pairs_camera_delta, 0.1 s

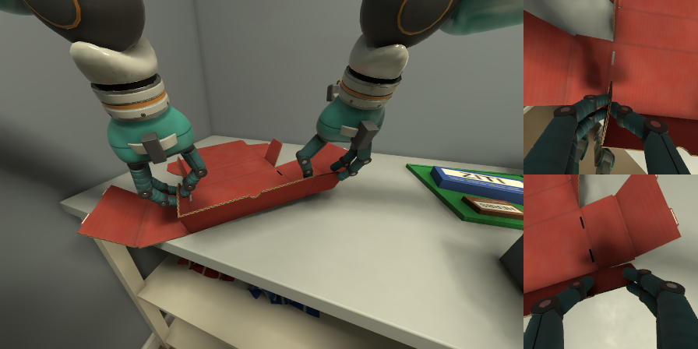R 122 -7 335, -1 61 79, 99 -9 9, 43, tips 0 -33 147, 12 24 146, -12 30 148. L -136 30 296, -3 69 72, 90 -30 33, 0, tips 0 4 143, 12 -8 146, -12 -11 147. Base. Head 0 28. Camera 1064, 0 -88 -47

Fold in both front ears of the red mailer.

R: position x=+2 y=+3 z=-1 rotation rx=+0.0 ry=+1.1 rz=+0.6 thumb thumb_x=+0 thumb_y=+4 thumb_z=-1 index index_x=+0 index_y=+2 index_z=+0 middle middle_x=+0 middle_y=+0 middle_z=+0 | L: position x=+0 y=+0 z=+0 rotation rx=+0.2 ry=+0.2 rz=-0.3 thumb thumb_x=+0 thumb_y=-27 thumb_z=-19 index index_x=+0 index_y=+25 index_z=-14 middle middle_x=+0 middle_y=+26 middle_z=-13 | base forward=+0 left=+0 turn_left=+0.0
